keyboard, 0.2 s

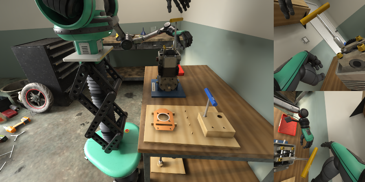R 209 -1 801, 29 90 -31, 68 4 73, 96, tips 16 -21 119, 22 117 119, 5 135 117, -15 130 111, -34 115 94. L 302 201 878, 27 81 -52, -35 59 73, 16, tips 15 -31 124, 21 -62 125, 4 -62 125, -12 -63 122, -28 -65 109. Base. Camera 1242, -3 51 86, 100 6 0

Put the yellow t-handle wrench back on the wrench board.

R> a1 f15 w1 q3
